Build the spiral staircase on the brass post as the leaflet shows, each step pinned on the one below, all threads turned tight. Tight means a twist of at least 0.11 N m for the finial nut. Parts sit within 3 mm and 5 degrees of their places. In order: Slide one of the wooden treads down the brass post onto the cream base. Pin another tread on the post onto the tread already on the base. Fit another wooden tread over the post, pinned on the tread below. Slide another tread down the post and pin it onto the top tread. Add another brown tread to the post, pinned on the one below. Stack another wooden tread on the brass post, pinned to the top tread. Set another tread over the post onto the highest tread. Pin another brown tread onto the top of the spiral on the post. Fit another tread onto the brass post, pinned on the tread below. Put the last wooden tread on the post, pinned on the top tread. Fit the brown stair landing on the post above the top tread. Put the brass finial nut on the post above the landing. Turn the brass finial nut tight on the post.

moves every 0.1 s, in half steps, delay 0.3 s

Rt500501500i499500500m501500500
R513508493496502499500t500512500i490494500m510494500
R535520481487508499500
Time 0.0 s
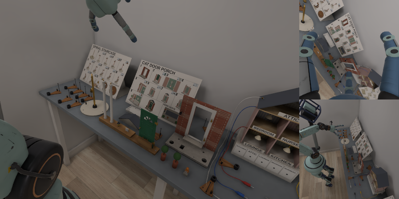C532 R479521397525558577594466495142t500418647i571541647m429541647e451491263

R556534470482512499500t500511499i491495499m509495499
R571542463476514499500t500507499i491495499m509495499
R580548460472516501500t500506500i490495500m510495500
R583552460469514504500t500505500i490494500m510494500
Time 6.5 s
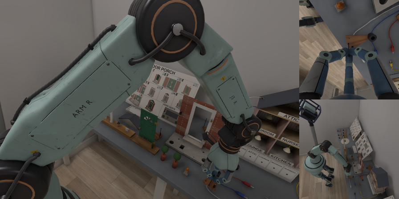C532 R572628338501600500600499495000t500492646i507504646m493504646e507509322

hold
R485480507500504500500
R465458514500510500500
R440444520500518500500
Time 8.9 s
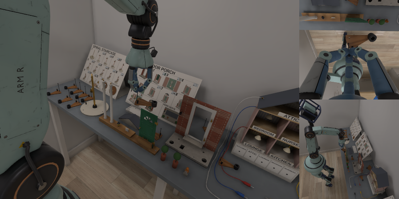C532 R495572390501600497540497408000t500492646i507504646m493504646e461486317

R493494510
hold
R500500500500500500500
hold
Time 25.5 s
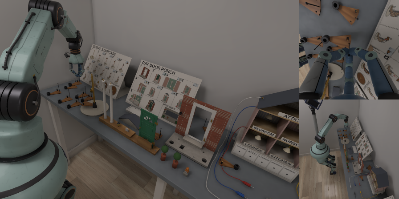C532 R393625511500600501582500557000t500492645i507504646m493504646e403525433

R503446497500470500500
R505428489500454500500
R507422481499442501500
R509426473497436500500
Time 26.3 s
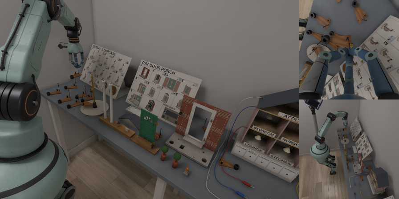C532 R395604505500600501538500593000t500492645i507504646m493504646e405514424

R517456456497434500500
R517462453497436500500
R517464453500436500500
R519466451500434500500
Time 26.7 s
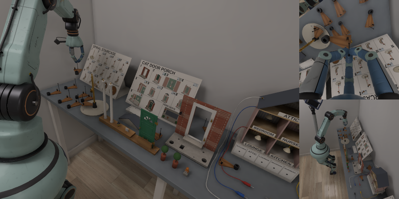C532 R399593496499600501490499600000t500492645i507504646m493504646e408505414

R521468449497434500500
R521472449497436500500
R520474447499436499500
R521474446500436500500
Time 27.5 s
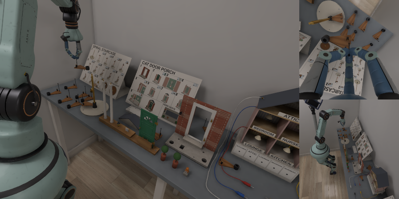C532 R408580474499600501412499548000t500492645i507504646m493504646e412491391

R528482430500440500500
R523494439500450500500
R517508456499466499500
R509510479499482499500
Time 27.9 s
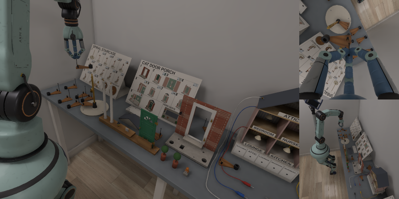C532 R414576459499600500400499502000t500491645i507504646m493504646e414486377

R503504494
hold
hold
R497512497500498500500
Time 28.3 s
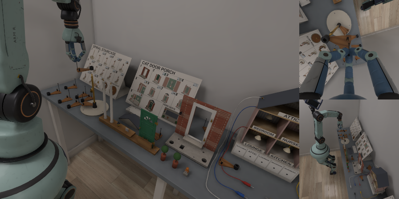C532 R416577453499600500401499486000t500491645i507504646m493504646e414485372

R496522496500496500500i491494494m509495495
R497522497
R500520500
R500518500
R500516500
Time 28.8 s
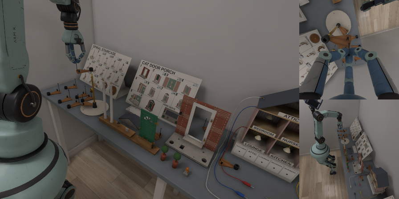C532 R416580452499600500401499484000t500491645i507503646m493504646e414486373

R500514500
R500512500
R500510500
R500510500
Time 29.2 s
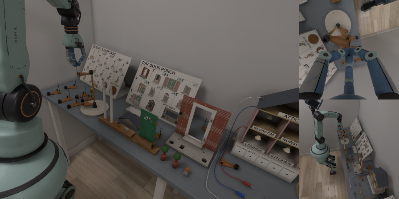C532 R416583452499600500401499484000t500491645i507503646m493504646e414486374

R500510500
R500512500
R501514499
R503520500
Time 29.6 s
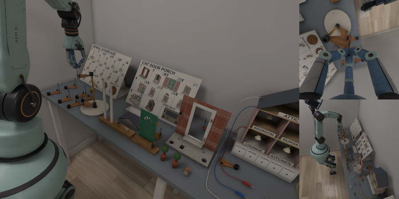C532 R416586452499600500401499484000t500491645i507503646m493504646e414486375

R501526501
R500534500
R500546500
R500556500
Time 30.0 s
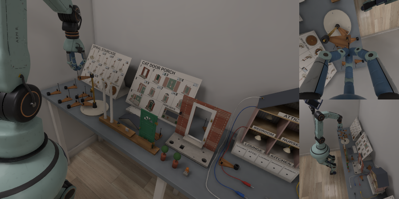C532 R416590452499600500401499485000t500491645i507503646m493504646e414487377

R500562500
R500566500
R501568499
R501568499
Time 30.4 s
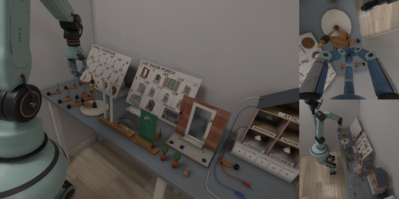C532 R416600452499600500401499484000t500491645i507503646m493504646e414488383

R500570500
R500566500
R499554499
R500538500
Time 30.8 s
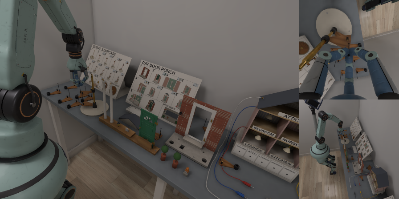C532 R416615452499600499401499485000t500491645i507503646m493504646e415492393

R501526499
R500518497
R499510499
hold
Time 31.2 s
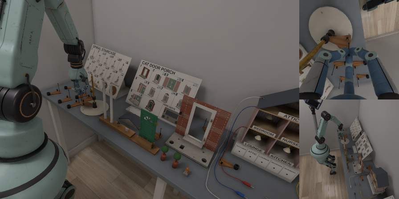C532 R416626452500600499401499485000t500491645i507503646m493504646e416495399

hold
hold
R500500503500502503500
R502502504500504506500
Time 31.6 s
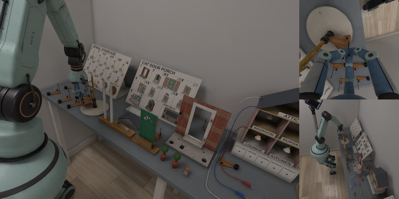C532 R416627452500600500401499485000t500491645i507503646m493504646e416496400

R502506504
R501508501t500508496i491495495
R500508500
R500508500
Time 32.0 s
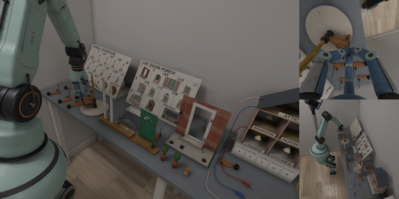C532 R416628453497600500401497486000t500491645i507503646m493504646e417496401

R500506500
R500506500
R499504499500500497500
R499504499501500496500
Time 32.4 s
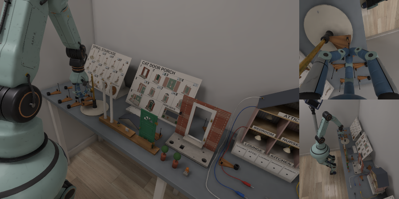C532 R416629453497600500401497486000t500492645i507504646m493504646e417497402

hold
hold
hold
Rt500504498i495497497m505497497
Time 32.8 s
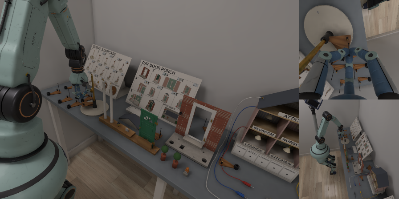C532 R416630452499600500401499486000t500492645i507504646m493504646e416497402

Rt500499500i499500500m500499500
Rt500498500i502501500m498501500
R500500500t500496500i503502500m497502500
hold
Rt500499500i502501500
Rt500499500i502501500m498501500
Ri502501500m498501500
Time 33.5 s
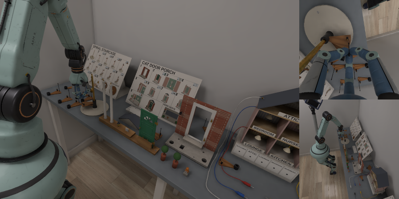C532 R416630453499600500401499486006t500489646i509505646m491505646e416497402

Rt500498501
hold
hold
R497472503
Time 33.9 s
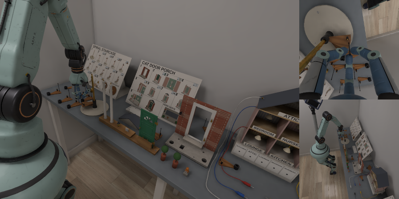C532 R416630453499600500401499486010t500487646i511506646m489507646e416497402

R489446509
R463444531
R438460554
R422480570499502499500
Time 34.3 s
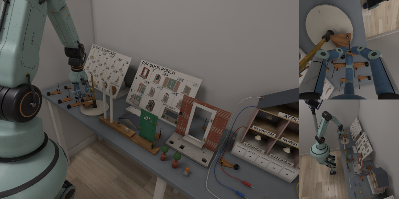C532 R415625454499600501401499486012t500486646i512507646m488507646e416495399

R418496574
R417506573
R418510571
R415514574
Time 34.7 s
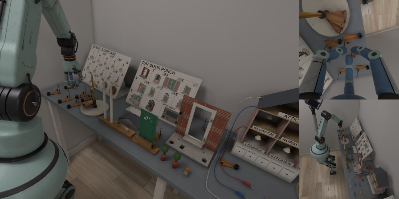C532 R400619467500600500401500487012t500486646i512507646m488507646e409498404

R415516574
R418518571
R421520571
R421526571
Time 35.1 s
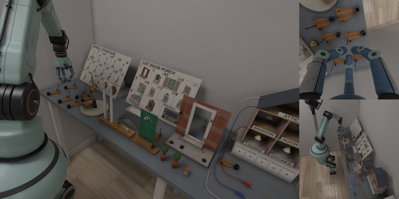C532 R381622483500600499401500487012t500486646i512507646m488507646e400507417

R425532567503500500500
R449538545
R475542523
R492528509
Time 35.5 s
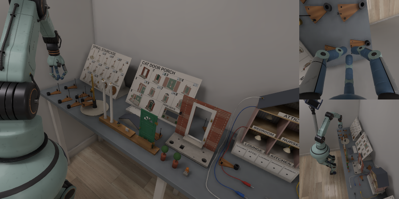C532 R364627497500600500401500487012t500486646i512507646m488507646e390521428

hold
hold
hold
R501506501
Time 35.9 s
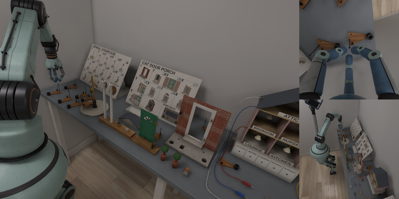C532 R361633501500600500401500487012t500486646i512507646m488507646e388526431

R501514501499500501500
R501518501
R501522501
R500522500
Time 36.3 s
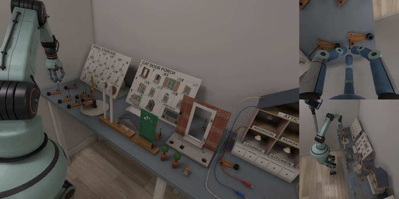C532 R361634501500600500401500487012t500486646i512507646m488507646e388527432

R499522499
R500520500
R500514500
R500506500
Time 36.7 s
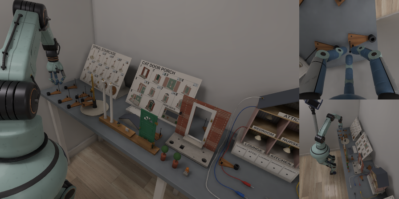C532 R361639501500600500401499487012t500486646i512507646m488507646e387529433

hold
Rt500505500i497498500m503498500
hold
Rt500505500i496498500m504498500
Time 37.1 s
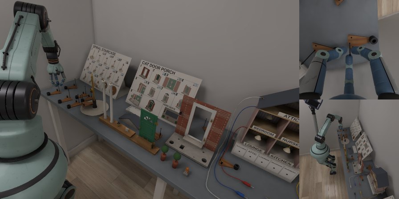C532 R361641501499600500401499487012t500486646i512507646m488507646e387530434

Rt500505500i496498500m504498500
Rt500505500i496498500m504498500
Rt500501499i499500499m501499499
Rt500503497i495497496m505497496
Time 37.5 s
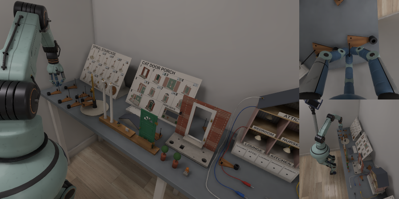C532 R361641501499600500401499487003t500491647i509505647m491505647e387530434

Rt500506496i491495494m509495494
Rt500508496i489494494m511494494
R500492500t500508496i490494494m510495494
R500482500
R500470500
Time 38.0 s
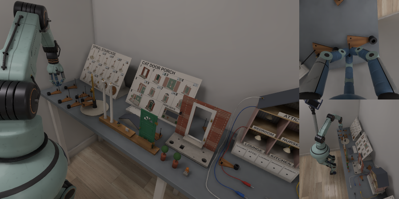C532 R361641501499600500401499487001t500492646i508504646m492504646e387530434

R500462500
R500454500
R500448500
R500456500
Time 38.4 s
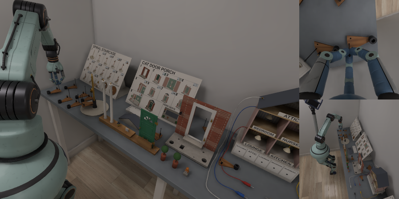C532 R361636501499600500401499487000t500493646i508504646m493504646e388527432

R500470500
R500486500
hold
hold
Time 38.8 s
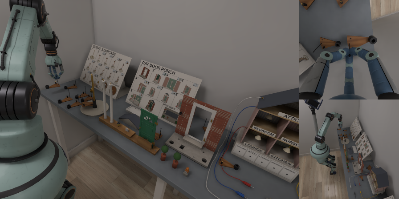C532 R361626501499600500401499487000t500493646i508504646m493504646e389523429

hold
R507474493500516500500
R517450485500534500500
R532440472500550500500
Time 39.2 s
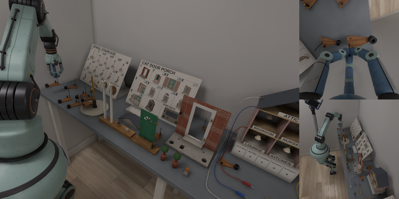C532 R361625501500600500401499487000t500493646i508504646m493504646e389523429

R542442462500560500500
R546448458500566500500
R547456459499568499500
R546462461499566499500
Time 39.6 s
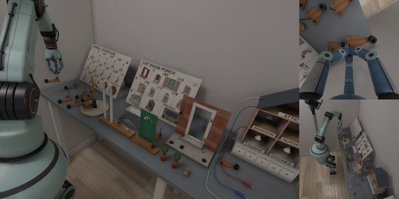C532 R367614495499600501402499521000t500493646i508504646m493504646e393513422

R544464459499568501500
R544468459499568501500
R544470462499566499500i490496494m509494495
R543470464499568499500
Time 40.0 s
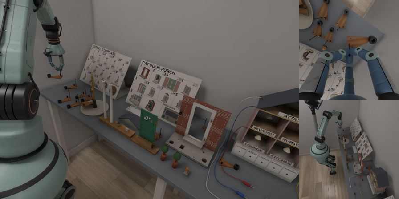C532 R377605486499600501425499566000t500493646i508504646m493504646e400503412

R540472464500566500500
R542474462500566500500
R542474462499568501500
R543474464499568501500
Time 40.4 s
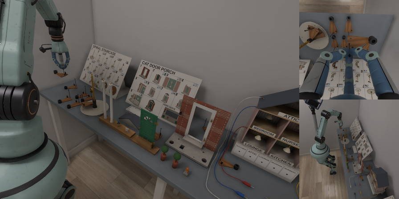C532 R386599478500600501467499594000t500493646i507504645m492504646e405497403

R543474464499566499500
R543474461499566499500
R544472459500568500500
R546472458500568500500
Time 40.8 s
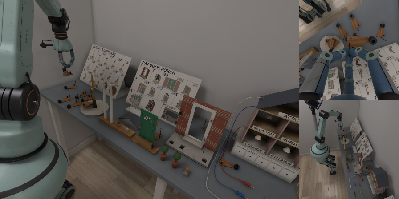C532 R396593470499600501517499599000t500493646i507504645m492504646e409492394

R547472459500566500500
R549470458500568500500
R551468455499568501500
R555466451497566500500
